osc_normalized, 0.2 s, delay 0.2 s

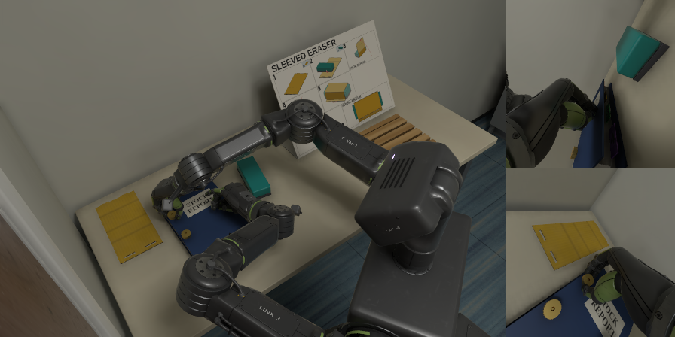R 622 -54 845, -1 1 -100, 100 -1 -1, 18, tips 15 31 124, 24 64 124, 6 64 124, -10 40 59, -21 40 53. L 509 -130 840, 70 12 -70, -62 59 -52, 0, tips 12 -46 122, 21 -51 126, 4 -51 127, -12 -47 122, -28 -85 109. Base. Camera 61 478 1748, 34 -61 -72, -90 -42 -7

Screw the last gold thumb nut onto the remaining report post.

[0.002, 0.005, 0.003, -0.015, 0.002, -0.529, 0.93, 0.000, 0.000, 0.000, 0.000, 0.000, 0.000, 0.000, 0.000, 0.000, -0.006, 0.004, -0.002, 0.000, 0.000, 0.000, 0.001, 0.003, 0.000, 0.000, 0.000, 0.000, 0.99, 0.000, 0.000, 0.000, 0.000, 0.000, 0.000, 0.000, 0.000, 0.000, 0.000, 0.000, 0.000, 0.000, 0.000, 0.000, 0.000, 0.000, 0.000]
